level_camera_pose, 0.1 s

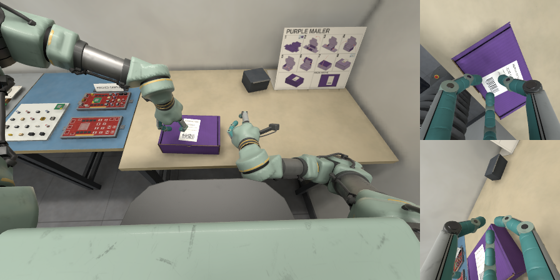R 115 460 374, 1 39 92, -2 92 -39, 20, tips 0 -18 146, 15 9 146, -16 9 146. L -134 484 374, 0 98 19, 4 -19 98, 34, tips 0 25 147, 21 -13 146, -22 -12 147. Base. Head -2 57. Camera 631, 0 84 54, 100 0 0
R529615343501539592498592461020t500500500i500500500m500500500 L467621343500598519504481598034t500500500i500500500m500500500 B500500500 E500500

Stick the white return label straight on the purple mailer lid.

L452614342500598519504481598034t500500499i501500500m501500500
